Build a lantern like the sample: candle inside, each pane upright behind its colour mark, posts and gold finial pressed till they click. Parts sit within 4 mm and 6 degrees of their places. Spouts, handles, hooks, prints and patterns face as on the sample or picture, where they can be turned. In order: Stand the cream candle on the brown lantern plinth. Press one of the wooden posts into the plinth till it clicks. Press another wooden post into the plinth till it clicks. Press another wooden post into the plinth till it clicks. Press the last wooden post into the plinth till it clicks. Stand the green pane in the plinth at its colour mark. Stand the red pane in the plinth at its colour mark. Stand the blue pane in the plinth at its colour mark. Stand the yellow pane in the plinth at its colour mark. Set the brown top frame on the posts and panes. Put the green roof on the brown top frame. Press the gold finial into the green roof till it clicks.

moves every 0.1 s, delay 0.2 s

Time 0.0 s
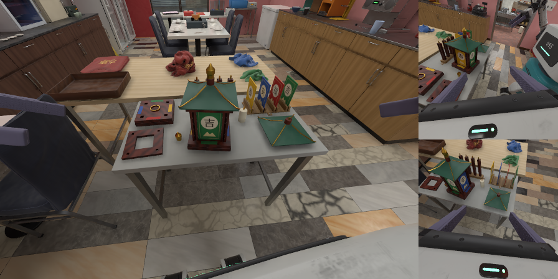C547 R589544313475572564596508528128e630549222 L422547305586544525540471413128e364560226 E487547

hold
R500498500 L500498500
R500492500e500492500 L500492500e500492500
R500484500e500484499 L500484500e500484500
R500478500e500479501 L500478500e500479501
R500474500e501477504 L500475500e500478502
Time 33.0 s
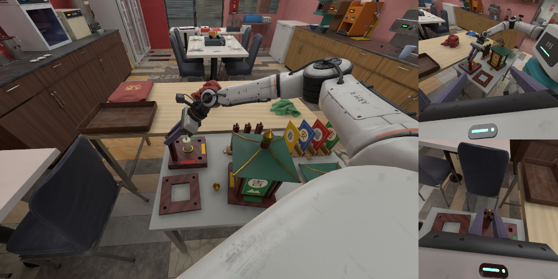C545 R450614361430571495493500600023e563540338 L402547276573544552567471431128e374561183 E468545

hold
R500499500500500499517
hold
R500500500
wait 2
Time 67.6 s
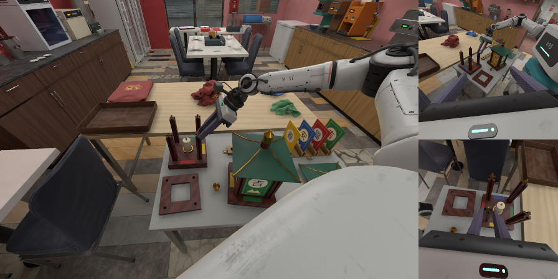C545 R489605365438578497495500600028e592532326 L402547276573544552567471431128e374560183 E468545

R541481520501514498500e526505479
R544484520501515498500
R547489517501516499500
R548493513502517499500
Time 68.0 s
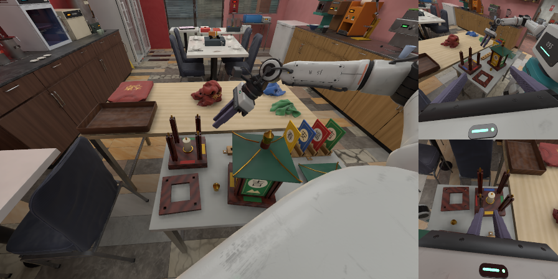C545 R504597372440579508511498599028e601533319 L402548276573544552567471431128e374561183 E468545

R550498509502517500500
R552502507501517501500
R553504505501517501500e520528463
R553503505502517501500
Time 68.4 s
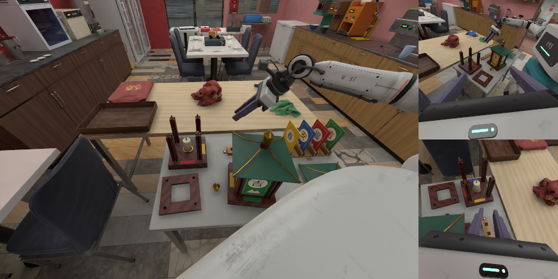C545 R525593378445579526536495593028e613541305 L402548276573544552567471431128e374561183 E468545

R552503505502517501500
R553505504501517500500
R553505503501516501500e507517469
R553505503502514501500e505517470
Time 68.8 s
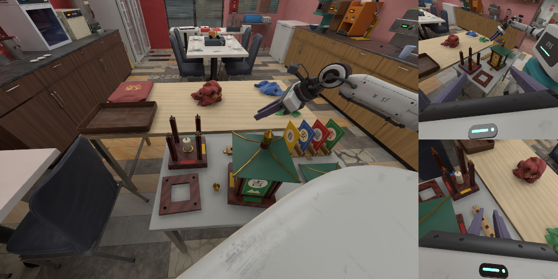C545 R549595381452577542560494580028e621552289 L402548276573544552567471431128e374561183 E468545

R553506503502513501500e503514473
R553507502502513501500e501512477
R552507502502513501500e500512478
R552506502502513501500e500509481
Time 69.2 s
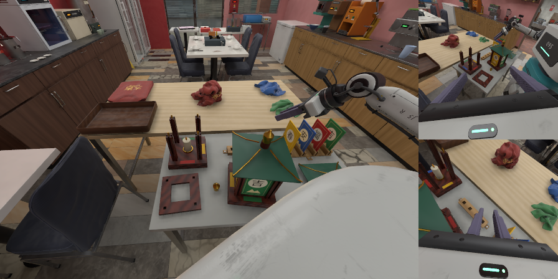C545 R573597382461575553576494564028e623559276 L402547276573544552567471431128e374561183 E468545

R553506502502513501500e500506482
R554507502502513501500e499507486
R554506502502513501500e498507489
R553506501502513501500e498506491
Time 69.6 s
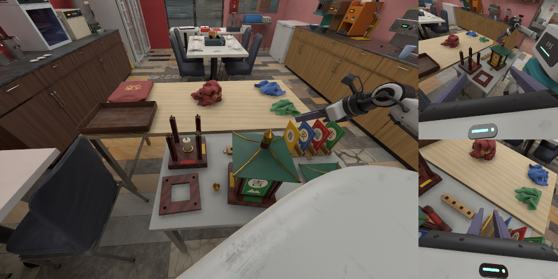C545 R597600383471573562588494548028e623563267 L402547276573544552567471431128e374561183 E468545

R553507501502512501500e498505493
R553508500503512501500e498506494
R553507500504513501500e498506495
R551508499505512502500e497508497
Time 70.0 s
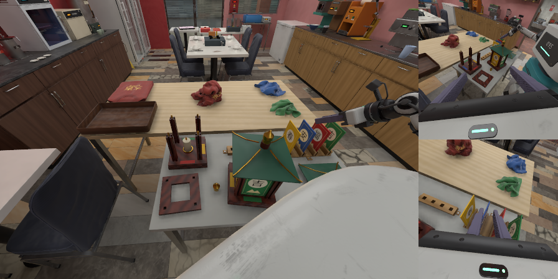C545 R624603383483570570596495528028e622567263 L402548277573544552567471431128e374561183 E468545

R544510500505510502500e496510499
R536512503505509501500e496510503
R524511506504506501500
R513509508502503500500
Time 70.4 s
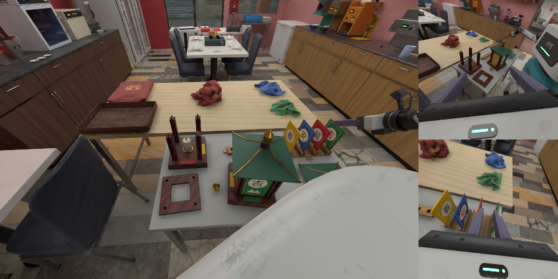C545 R645607384493564577599497511028e621571263 L402547276573544552567471431128e374560183 E468545

R505506508501502500500
R501504506
hold
hold
